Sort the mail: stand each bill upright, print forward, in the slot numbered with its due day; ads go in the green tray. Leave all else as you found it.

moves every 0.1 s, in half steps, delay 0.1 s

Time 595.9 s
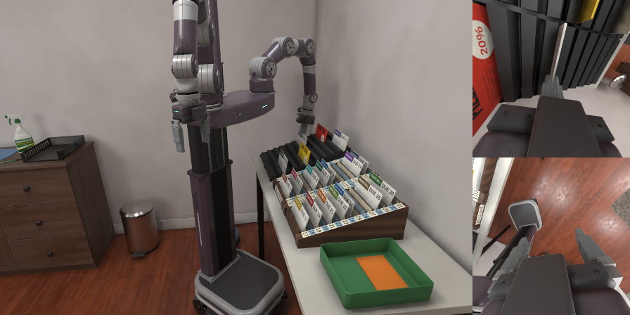C521 R464573462499600500435499424094e468459501 L594634657481598499402481495002e589511645

L504470499
L509450499
L511434493
L515438473
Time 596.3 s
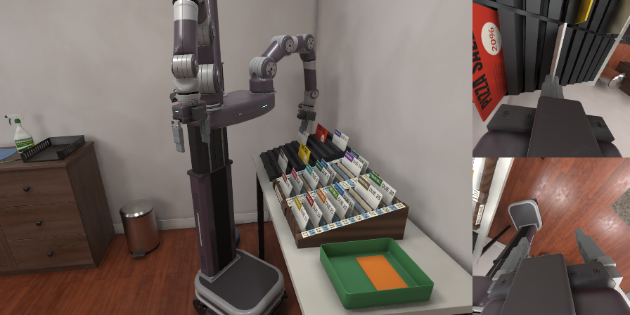C521 R464573462499600500435499424094e468459501 L595627657481598499402481495002e589506644

L517452447
L517468419
L519480401
L517490392
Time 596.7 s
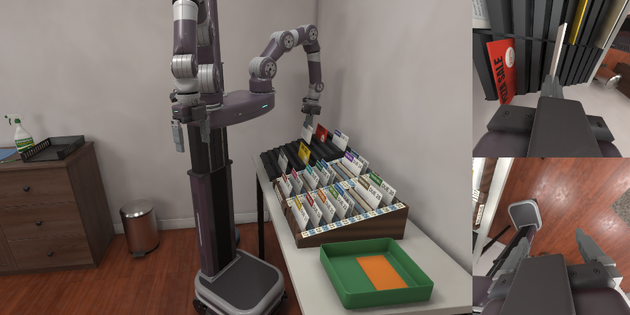C521 R464573462499600500435499424094e468459501 L599618644482598500402482495002e590496635

L516494390
L516496390
L515498392
L515498392
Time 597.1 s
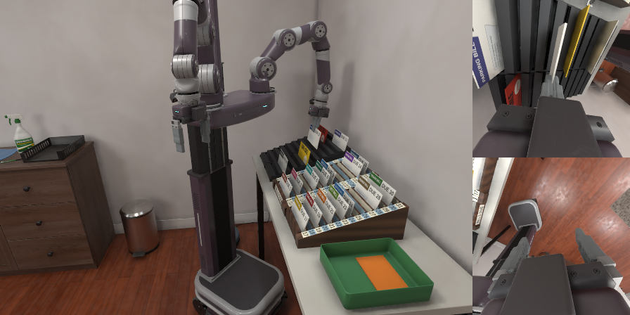C521 R464573462499600500435499424094e468459501 L603617621481598500402481495002e595493618

L517498392
L518498390
L518498390
L517498392
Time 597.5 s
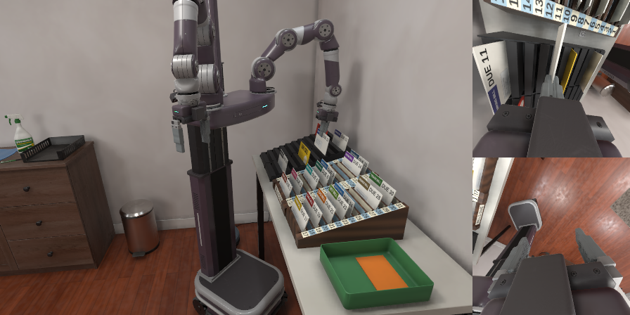C521 R464573462499600500435499424094e468459501 L607616597481598500402481495002e598493600

L515498392
L518500390
L518500390
L517502392
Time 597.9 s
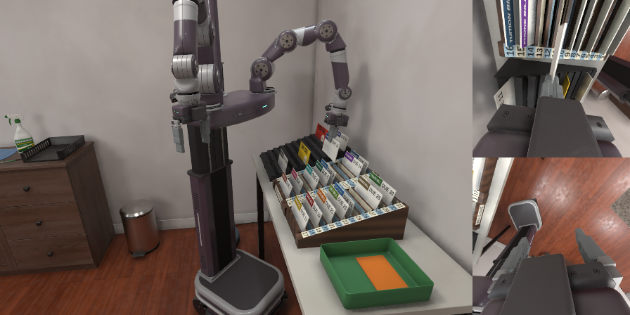C521 R464573462499600500435499424094e468459501 L611616574482598500402482495002e598494583

L517502394
L515508406
L509512423
L504514449
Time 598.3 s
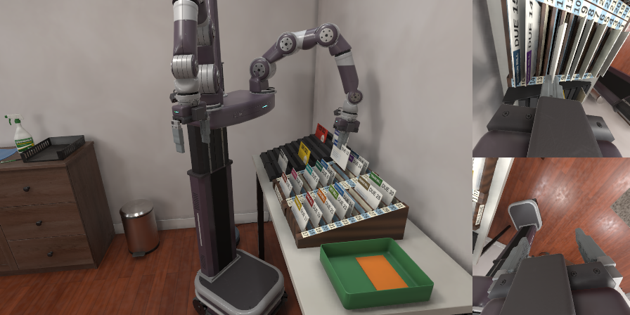C521 R464573461499600500435500424094e468459501 L614617553481598500402481495002e596498569

L502514473
L501508490
hold
hold
